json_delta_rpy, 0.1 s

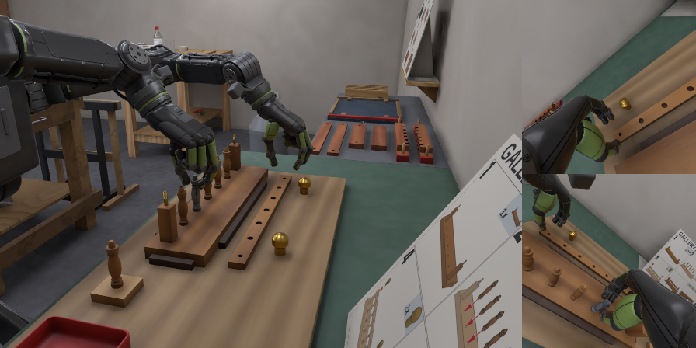R 540 -49 962, 0 0 -100, 99 -11 0, 16, tips 15 30 124, 24 61 126, 6 62 126, -10 40 66, -21 39 60. L 685 163 929, 0 0 -100, -99 11 0, 36, tips 15 -21 124, 24 -72 125, 7 -73 125, -10 -40 66, -21 -39 60. Base. Camera 763 -737 1243, -14 92 -36, 99 15 0

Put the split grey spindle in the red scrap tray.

{"right": {"grip": 0.07, "middle": {"middle_x": 0.0, "middle_y": -1.5, "middle_z": -0.1}}}
